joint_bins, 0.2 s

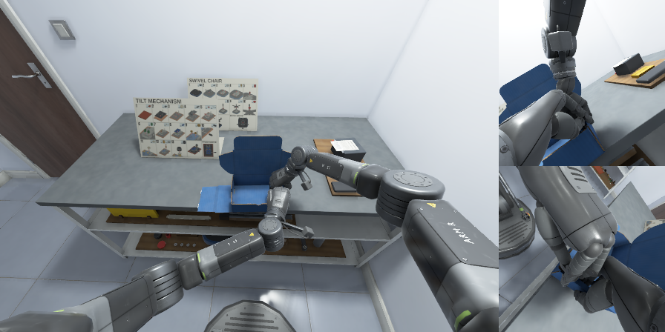R joints 72 17 -97 50 -76 56 108, 549 -103 797, 12 -25 -96, -9 96 -26, 4, tips 16 38 123, 20 57 123, 4 57 124, -12 56 121, -27 59 109. L joints 26 3 -64 82 -42 -52 81, 499 -106 832, 56 -21 -80, -81 9 -58, 0, tips 16 -57 117, 27 -49 125, 4 -49 125, -12 -47 122, -28 -49 109. Torso joints 346. Base. Head 4 45. Camera 71 5 1440, 70 4 -71, 6 -100 0

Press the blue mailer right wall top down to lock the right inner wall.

128 128 128 129 128 128 129 0 128 128 128 128 128 128 128 128 128 128 128 128 128 128 128 128 128 128 128 128 128 128 0 127 132 130 128 123 130 128 125 129 128 125 128 128 125 128 128 128 128 128 128 128
